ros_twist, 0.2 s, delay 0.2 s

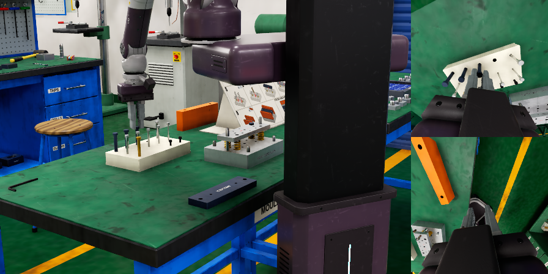R 329 -453 179, 1 0 -100, -63 -78 -1, 26. L 520 228 99, 0 1 -100, 1 -100 -1, 14. Base. Camera -1123 713 487, 89 -38 -25, -40 -92 -2

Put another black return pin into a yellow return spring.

right_twist: {linear: {x: 0.000, y: 0.000, z: 0.000}, angular: {x: 0.00, y: 0.00, z: 0.00}}
right_gripper: {position: 0.026}
left_twist: {linear: {x: 0.004, y: 0.003, z: 0.140}, angular: {x: 0.00, y: 0.00, z: 0.00}}
left_gripper: {position: 0.000}
cmd_vel: {linear: {x: 0.000, y: 0.000}, angular: {z: 0.00}}
